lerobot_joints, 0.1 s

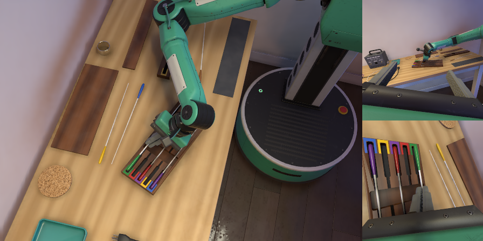R joints 39 64 -40 104 -148 101 37, 579 -565 41, 21 -60 -77, -29 -80 53, 2. L joints 57 13 -18 78 -69 85 -70, 662 43 307, -17 -98 -7, -93 18 -33, 110. Torso joints 586. Camera 1016 -390 1132, -44 -9 -90, -25 97 3
{"right_j1.pos": 39.3, "right_j2.pos": 64.1, "right_j3.pos": -40.5, "right_j4.pos": 103.6, "right_j5.pos": -148.4, "right_j6.pos": 100.8, "right_j7.pos": 36.6, "right_grip.pos": 2, "left_j1.pos": 56.6, "left_j2.pos": 13.4, "left_j3.pos": -18.3, "left_j4.pos": 78.2, "left_j5.pos": -69.4, "left_j6.pos": 85.4, "left_j7.pos": -70.0, "left_grip.pos": 100, "t1.pos": 585.5}

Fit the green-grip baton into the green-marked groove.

{"right_j1.pos": 38.6, "right_j2.pos": 64.2, "right_j3.pos": -40.8, "right_j4.pos": 103.5, "right_j5.pos": -149.1, "right_j6.pos": 99.9, "right_j7.pos": 37.2, "right_grip.pos": 0, "left_j1.pos": 56.6, "left_j2.pos": 13.4, "left_j3.pos": -18.3, "left_j4.pos": 78.2, "left_j5.pos": -69.4, "left_j6.pos": 85.4, "left_j7.pos": -70.0, "left_grip.pos": 100, "t1.pos": 585.5}
